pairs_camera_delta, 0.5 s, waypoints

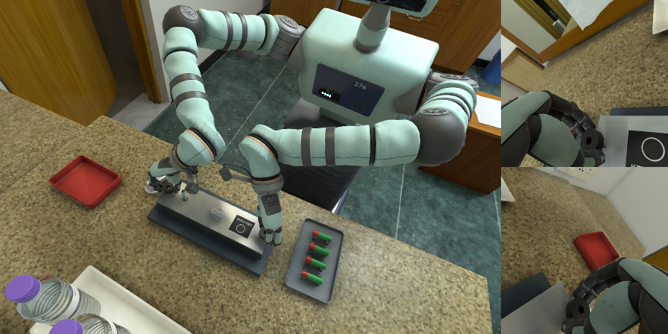R -205 52 655, -8 62 78, -98 -19 5, 25, tips 13 20 104, 20 56 106, 6 58 105. L 32 147 597, -8 61 79, -37 -75 55, 22, tips 12 -23 104, 20 -57 105, 6 -57 105. Base. Camera 646, 8 -61 -79

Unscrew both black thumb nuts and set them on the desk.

R: position x=+0 y=-1 z=+1 rotation rx=+4.8 ry=-35.5 rz=-45.7 grip=-18 thumb thumb_x=+1 thumb_y=+11 thumb_z=-2 index index_x=-1 index_y=-6 index_z=-1 middle middle_x=+0 middle_y=-5 middle_z=-1 | L: position x=+0 y=-1 z=+0 rotation rx=-0.1 ry=+0.0 rz=+0.0 grip=-15 thumb thumb_x=+1 thumb_y=-8 thumb_z=-2 index index_x=-1 index_y=+4 index_z=-1 middle middle_x=+0 middle_y=+4 middle_z=-2 | base forward=+0 left=+0 turn_left=+0.0
